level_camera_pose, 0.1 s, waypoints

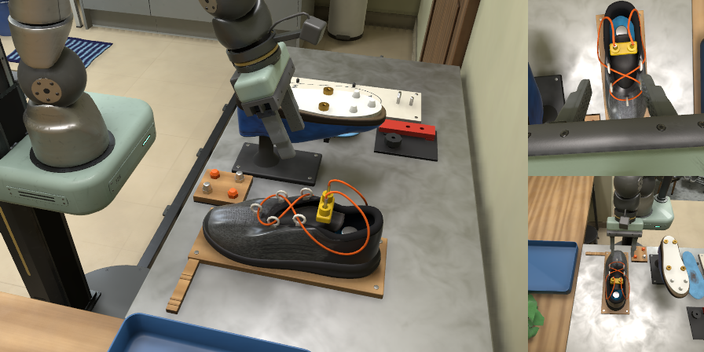R 43 421 599, 38 92 -9, -24 0 -97, 60. Camera 649, 1 64 77, 100 -1 0
R511605400538592491476500403060

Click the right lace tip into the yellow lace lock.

R507598401540591490476500403060
